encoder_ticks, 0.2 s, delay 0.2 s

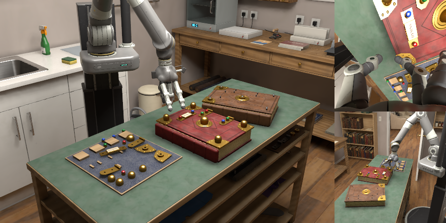R joints -1 28 36 127 -42 36 50, 427 240 994, 5 4 -100, 100 5 5, 32, tips 0 -33 176, 30 124 157, 0 22 178, -30 125 157. Torso joints 867. Base. Camera 1832 -204 1616, -87 27 -42, 30 95 0
2039,2370,2463,3488,1565,2452,2618,32,0,-33,176,30,124,157,0,22,178,-30,125,157,867,0,0,2048

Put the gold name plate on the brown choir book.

2180,2383,2451,3488,1551,2421,2476,24,0,-26,176,30,125,157,0,22,178,-30,124,157,867,0,0,2048
